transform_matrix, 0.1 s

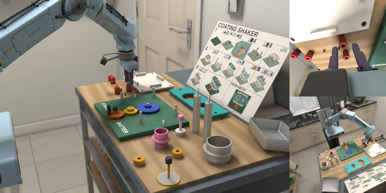R 641 314 921, 0 0 -100, 0 -100 0, 34. Camera 201 -891 1367, 36 85 -38, 92 -40 -2
matrix: 1.000 0.004 0.002 0.641 0.004 -1.000 -0.002 0.314 0.002 0.002 -1.000 0.921; gripper: 0.034

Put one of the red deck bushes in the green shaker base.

matrix: 1.000 0.004 0.001 0.641 0.004 -1.000 0.004 0.313 0.001 -0.004 -1.000 0.908
